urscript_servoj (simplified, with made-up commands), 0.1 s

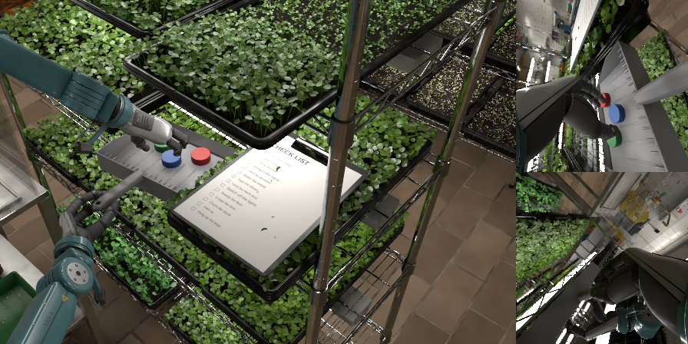R joints 53 -20 -98 56 11 10 -51, 338 365 43, 61 79 -8, -79 60 -11, 12, tips 15 32 124, 21 56 124, 4 63 126. L joints 25 87 -41 114 38 -50 27, 437 501 61, 6 45 -89, -98 19 3, 52, tips 16 -13 125, 21 -80 125, 4 -81 125. Torso joints 409. Camera 571 -371 812, 6 72 -69, 100 -8 0
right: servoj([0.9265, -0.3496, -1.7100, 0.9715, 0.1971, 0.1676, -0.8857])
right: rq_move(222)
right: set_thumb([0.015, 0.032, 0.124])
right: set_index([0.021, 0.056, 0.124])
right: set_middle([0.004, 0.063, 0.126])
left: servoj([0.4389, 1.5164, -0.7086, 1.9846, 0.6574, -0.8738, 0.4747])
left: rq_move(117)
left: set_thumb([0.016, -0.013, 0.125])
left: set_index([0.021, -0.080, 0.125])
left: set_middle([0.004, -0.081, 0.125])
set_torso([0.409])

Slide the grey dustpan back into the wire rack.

right: servoj([0.9255, -0.3488, -1.7086, 0.9722, 0.1974, 0.1687, -0.8858])
right: rq_move(255)
right: set_thumb([0.015, 0.045, 0.121])
right: set_index([0.020, 0.053, 0.124])
right: set_middle([0.004, 0.051, 0.120])
left: servoj([0.4500, 1.5916, -0.6962, 2.0768, 0.8149, -0.8213, 0.3510])
left: rq_move(134)
left: set_thumb([0.016, -0.019, 0.124])
left: set_index([0.021, -0.075, 0.124])
left: set_middle([0.004, -0.078, 0.124])
